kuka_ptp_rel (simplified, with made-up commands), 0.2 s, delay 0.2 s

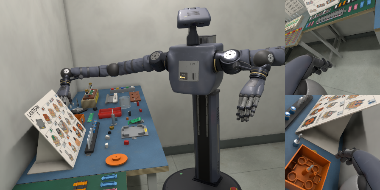R joints 46 76 -32 47 106 -79 -68, 471 -670 109, 0 0 -100, 86 51 0, 96, tips 15 -23 117, 21 117 118, 4 117 118, -13 118 115, -29 114 95. L joints 54 101 -48 127 86 -57 22, 420 391 194, 0 0 -100, -99 17 0, 96, tips 15 12 123, 21 -106 124, 4 -106 125, -13 -107 122, -28 -104 102. Torso joints 637. Base. Camera 1399 631 555, -77 -58 -26, -58 81 -9

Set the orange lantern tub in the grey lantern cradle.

R: PTP_REL {A1 -5.38, A2 9.21, A3 -6.71, A4 12.36, A5 2.86, A6 16.40, A7 17.43}
L: PTP_REL {A1 -0.04, A2 -0.33, A3 0.13, A4 -0.14, A5 -0.16, A6 -0.28, A7 0.10}
